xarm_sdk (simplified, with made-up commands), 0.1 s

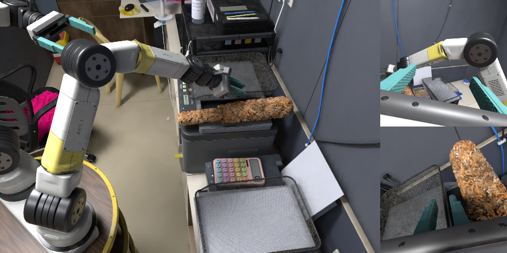R 809 -297 1090, 70 -41 -59, -68 -65 -34, 26. L 417 75 1355, 15 -99 -7, -99 -14 -5, 110. Camera 11 -672 1818, 53 42 -74, 62 -79 0
right.set_servo_cartesian([808.7, -297.2, 1089.9, -149.8, -47.2, -69.1])
right.set_gripper_position(203)
left.set_servo_cartesian([416.6, 74.5, 1354.8, -145.3, -85.1, -116.4])
left.set_gripper_position(850)

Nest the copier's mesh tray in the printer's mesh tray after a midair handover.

right.set_servo_cartesian([813.4, -292.2, 1070.5, -149.8, -47.3, -69.2])
left.set_servo_cartesian([416.3, 74.6, 1354.9, -144.7, -85.1, -117.1])
